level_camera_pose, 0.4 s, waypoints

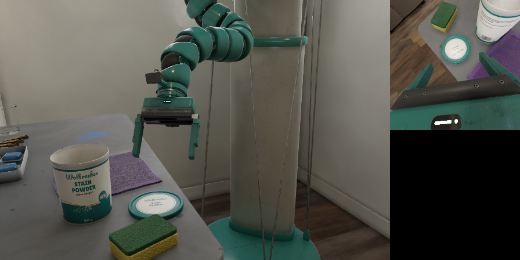R -74 264 689, -12 75 -65, -98 1 18, 110. Camera 355, -1 30 95, 100 3 0
R481566422488575435402501518110

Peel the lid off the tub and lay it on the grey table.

R482557426486571431402500519110
